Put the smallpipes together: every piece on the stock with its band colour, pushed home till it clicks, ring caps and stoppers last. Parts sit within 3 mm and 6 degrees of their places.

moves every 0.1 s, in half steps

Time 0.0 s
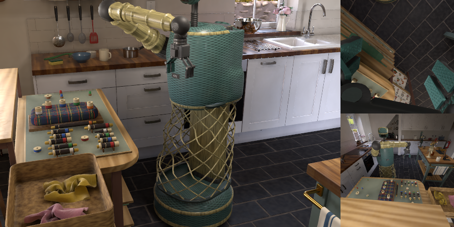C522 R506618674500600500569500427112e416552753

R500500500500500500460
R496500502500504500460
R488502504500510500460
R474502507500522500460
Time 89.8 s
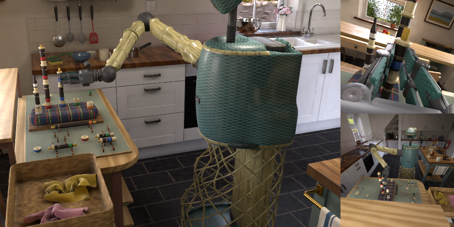C522 R359631703405500468468500595019e461575816

hold
hold
R498508499499500497500e501494498
R500500500498500499500e503492499
R500498500e503496502
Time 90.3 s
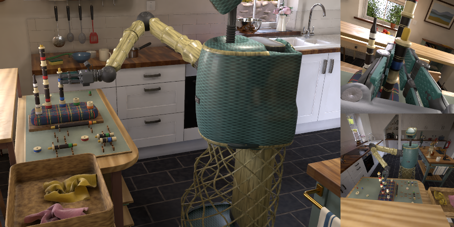C522 R359631703405500468468500595019e461574816

hold
R501498498
hold
hold
hold
R501496498
R502496497
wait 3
R501498498500500500500
hold
hold
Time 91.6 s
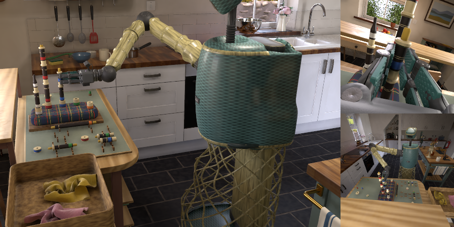C522 R359631703405501468468500595019e461574816

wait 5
R501498498500500500513
hold
hold
hold
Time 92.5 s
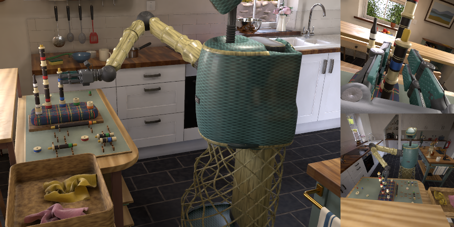C522 R359630703405501468468500595032e461574816

hold
hold
R504500501500500500508
R518498505
R535492509501500498500
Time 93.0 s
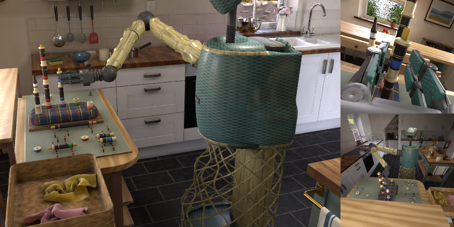C522 R361631703405501468468500595041e462574817

R554480509504500486500e542490535
R567470503510500473500e555486541
R570476470513500463500e535446501
R564490435514500457500e507396445
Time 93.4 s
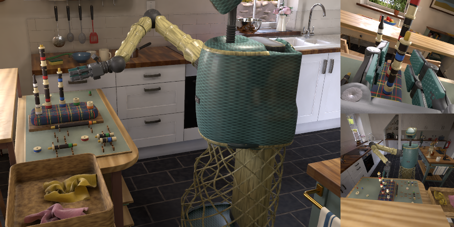C522 R374626702407520469468501595040e470569822

R558502411518500454500e490380410
R558510404518500454500
R559514407515500455500
R555522412515500455500
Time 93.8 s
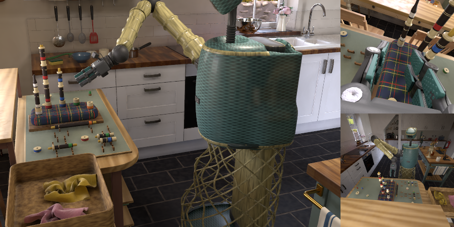C522 R387627683419552473468500595040e468543799

R552528414515500455500
R549528418514500457500
R549528425515500459500
R547530428514500461500e476478410
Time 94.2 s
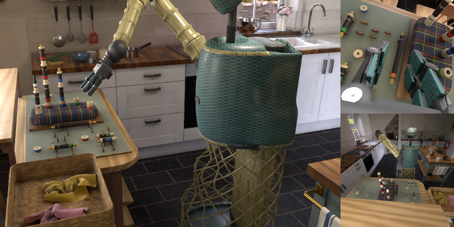C522 R398633665440578481468499595040e467526773

R549534422513500458500e460504419
R554538414514500454500e445522416
R560540405516500451500
R562540402517500449500
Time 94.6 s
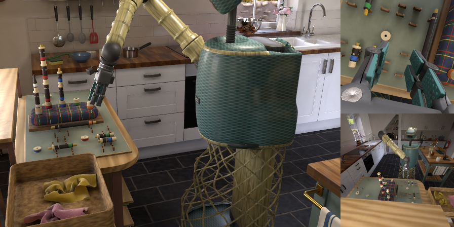C522 R410641646469595490468499595040e456530753

R560552405514500454500
R557566413511500462500
R545572431508500474500
R531570449504500486500
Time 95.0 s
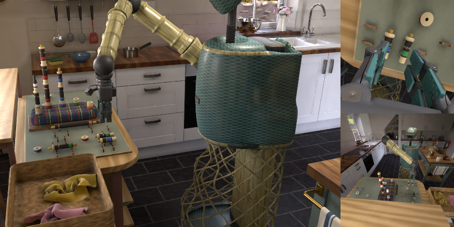C522 R422655626497600499468500595040e443542732

R520554470
R509534487
R505514496
R503504499
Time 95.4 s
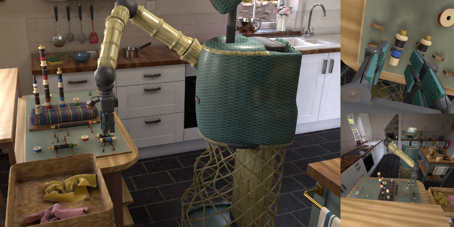C522 R425663622500600500468500595040e441546725

hold
hold
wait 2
R499500502
hold
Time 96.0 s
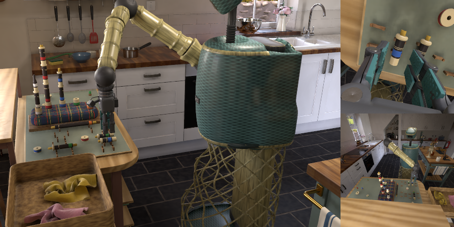C522 R425663622500600500468500595040e441546725

hold
hold
R500518500501502498500
R500534500
R500544500
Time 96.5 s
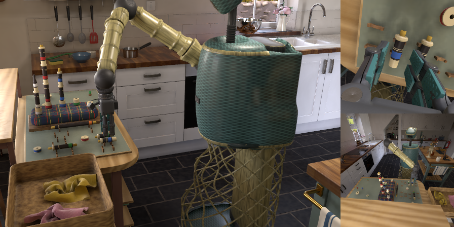C522 R425667622500600500469500595040e439548724

R503544499
R503534499
R502524501
R500512500
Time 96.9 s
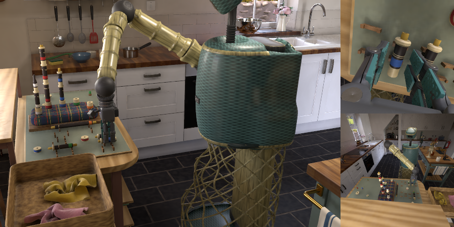C522 R425675622500600501469500595040e437551721

R500504500
hold
hold
R500498500500500500460
hold
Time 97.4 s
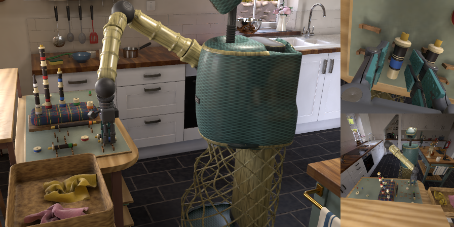C522 R425676622500600500469500595037e437552721

hold
R500500500
hold
hold
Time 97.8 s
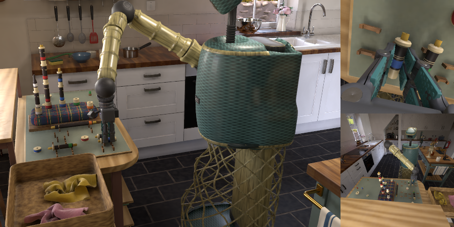C522 R425675622500600500469500595019e437552721

R500484500
R499462502
R494430506500502507500
R488408514499504516500
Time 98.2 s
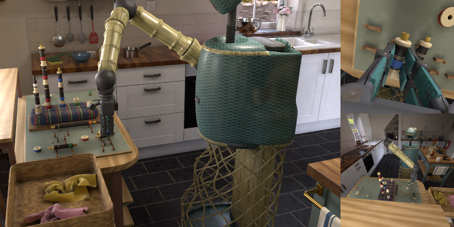C522 R424664623496600500470499595019e440547724

R478394526499508531500
R466394540499510542500
R458406556498512547500
R449416570497512548500
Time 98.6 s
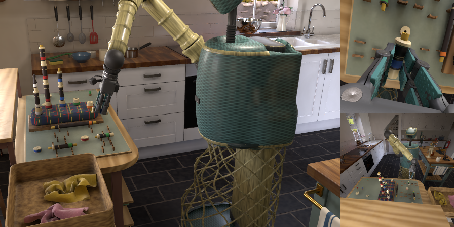C522 R416642634466594499479493597019e457526731

R444426581497512548500
R444432585498512547500
R443436587500512548500
R440438587500514548500
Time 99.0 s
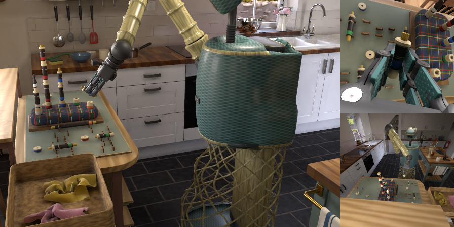C522 R403627653435576502491490599019e477510737

R443438587498514547500
R442438589497512548500
R441438590499512549500
R442438589500514548500
